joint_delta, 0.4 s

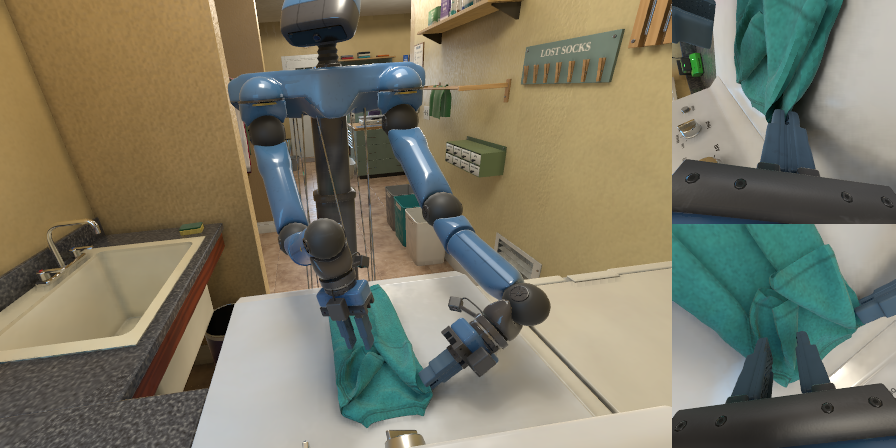R joints -14 37 84 10 -108 47, 644 -37 1012, 18 22 -96, 46 84 28, 28. L joints 4 51 34 55 -85 -7, 717 80 967, 9 -82 -57, 1 57 -82, 3. Torso joints 695. Base. Camera 1113 -103 1478, -91 7 -40, 11 99 -7

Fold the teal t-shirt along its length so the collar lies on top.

R477497506467488537503 L500500499501500499498 B500500500
